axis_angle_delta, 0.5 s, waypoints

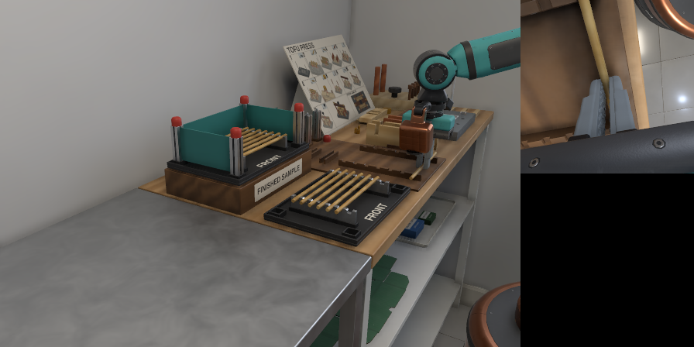R 402 235 31, 0 0 -100, -98 -21 0, 7. Base. Camera -117 1295 439, 67 -65 -36, -70 -71 -1

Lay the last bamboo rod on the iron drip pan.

position: -0.3 2.8 3.7; rotation: 0.22 -0.97 -0.11 2.3; gripper: 0.0
